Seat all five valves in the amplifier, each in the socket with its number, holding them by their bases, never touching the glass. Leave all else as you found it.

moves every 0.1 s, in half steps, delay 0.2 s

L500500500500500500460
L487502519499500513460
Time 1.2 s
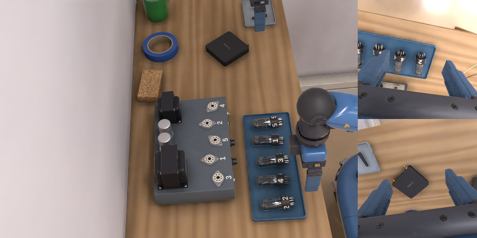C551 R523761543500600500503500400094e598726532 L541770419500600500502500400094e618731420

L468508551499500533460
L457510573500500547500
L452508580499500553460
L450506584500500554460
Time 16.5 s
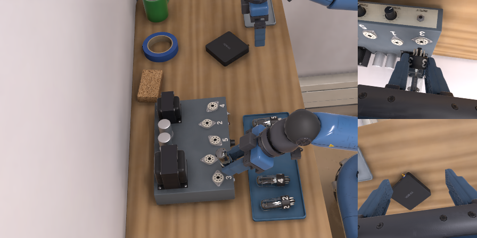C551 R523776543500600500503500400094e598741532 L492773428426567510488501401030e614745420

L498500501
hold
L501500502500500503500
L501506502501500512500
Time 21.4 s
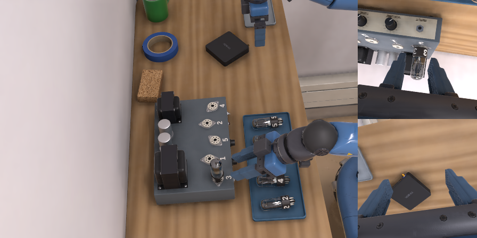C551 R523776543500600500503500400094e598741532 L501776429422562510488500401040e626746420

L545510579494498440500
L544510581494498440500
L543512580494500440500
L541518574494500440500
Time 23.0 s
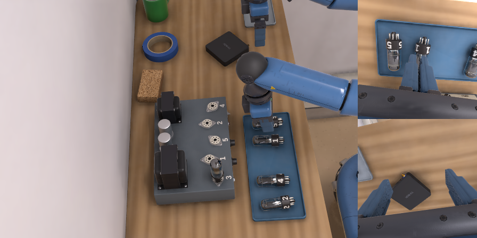C551 R523776543500600500503500400094e598741532 L523786464517598499491500400007e588733437

L534526495
L519522499
L506516498
L498508484
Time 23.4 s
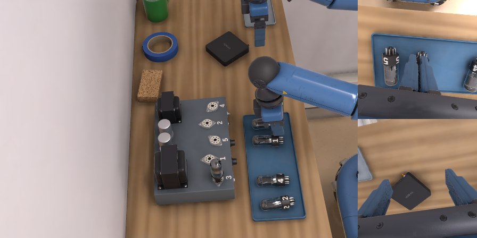C551 R523776543500600500503500400094e598741532 L531791463517599499491500400007e595737435

L496504468
L498504460
L497504458
L497504458
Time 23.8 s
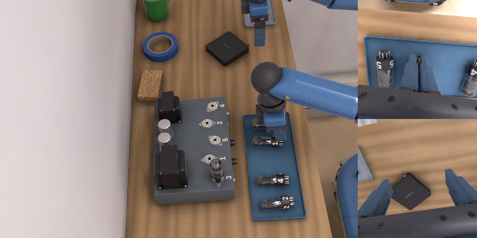C551 R523776543500600500503500400094e598741532 L531792460517598499491501400007e596738433

L496506461
L498506470
L499506481
L499500488
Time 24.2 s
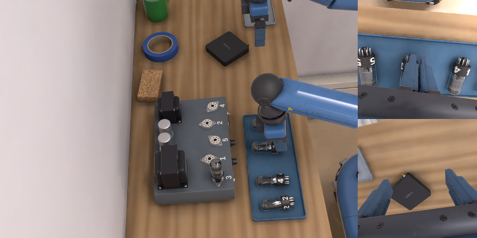C551 R523776543500600500503500400094e598741532 L530793451517599499491501400007e597738430

L498490497499500498535
L484480509499500496500
L470474520499500491500
L460480527498500487500
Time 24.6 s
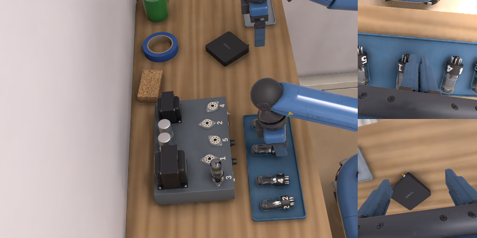C551 R523776543500600500503500400094e598741532 L530792449518598499491501400007e597739429

L460490527498500487500
L475496516499500491500
L492498506
hold
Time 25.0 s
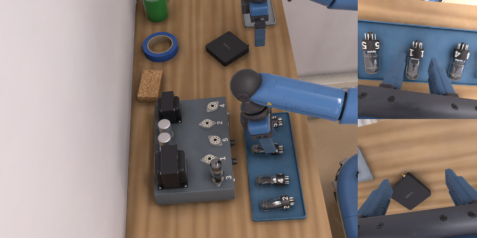C551 R523776543500600500503500400094e598741532 L522788454526597498491500400042e584731433

L502498499
hold
hold
L507516500499500488500
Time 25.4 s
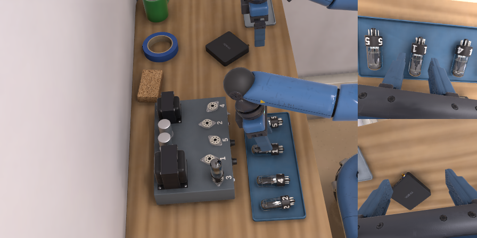C551 R523776543500600500503500400094e598741532 L521788454527596498491500400042e582730434

L518528497498498477500
L518532497500498476500
L516532498500500480500
L512530499498500484500
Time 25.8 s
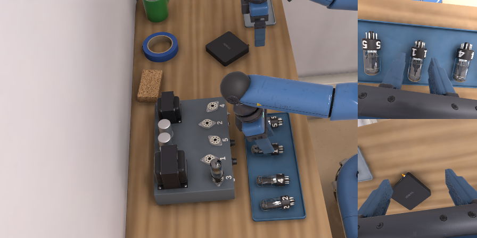C551 R523776543500600500503500400094e598741532 L523791454536593497492500400042e579727435

L512524499499500488460
L507512500500500493460
L502504499499500498460
hold
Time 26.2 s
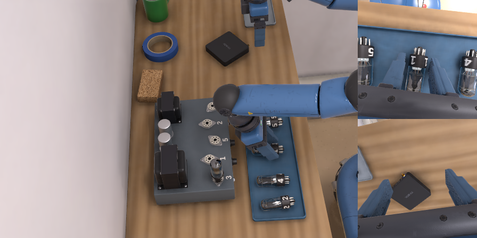C551 R523776543500600500503500400094e598741532 L526798454548588497492501400042e571721436

hold
L501500502500500500469
L500496500501500502500
L498484501500498510500
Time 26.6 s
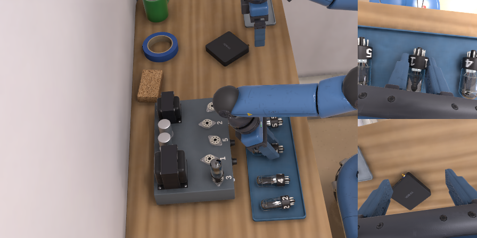C551 R523776543500600500503500400094e598741532 L526798454548587496492500400030e570720436

L497472500500496520500
L500462500500496527500
L499456498499496533500
L494452499498496538500
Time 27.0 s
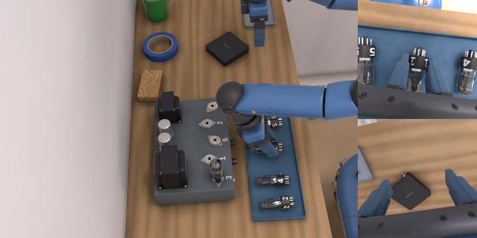C551 R522776543500600500503500400094e598741532 L525795454541591497493500400030e577726435

L493452500499494543500
L496464501499496533500
L497482500498498514500
hold
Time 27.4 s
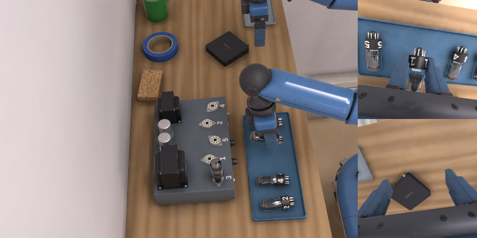C551 R523776543500600500503500400094e598741532 L525785454514599497497498400030e592736432

L498500501500500500500
hold
L496492498499498513500
L489480495498496528500
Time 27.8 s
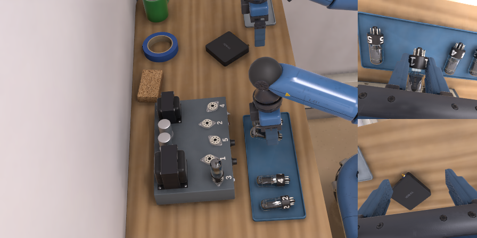C551 R523776543500600500503500400094e598741532 L524783454508600497499497400030e595737432

L476474490499496540500
L461474487499494546500
L447478482498494548500
L435480478498494548500
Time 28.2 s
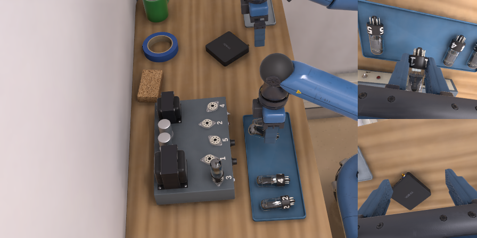C551 R523776543500600500503500400094e598741532 L521780453490599496501496400030e601740430

L425480475499494550500
L420482474499494550500
L418486476498494548500
L415490478499494546500
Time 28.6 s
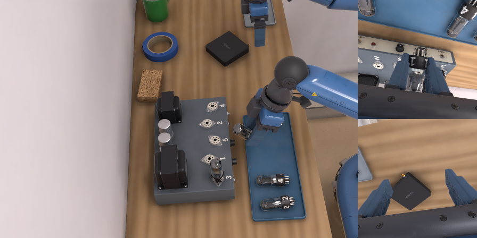C551 R523776543500600500503500400094e598741532 L507775448455589494507497400030e607742428

L414494481499494543500
L417498484498494538500
L441500491499498526500
L475500496501500512500
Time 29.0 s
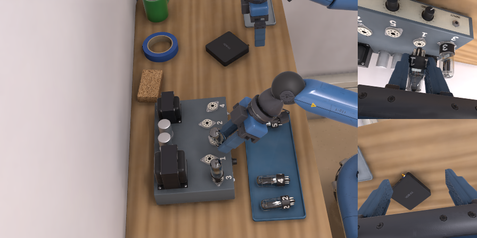C551 R523776543500600500503500400094e598741532 L489773443429569490513499401030e607742427

L496500498
hold
hold
L502504499499498508500
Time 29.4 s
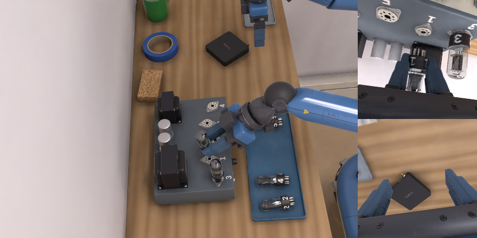C551 R522776543500600500503500400094e598741532 L481773442421560489514501401030e605742427

L503512498497496520500
L504516499495496524500
L507516503495500521500
L507514503498502514500
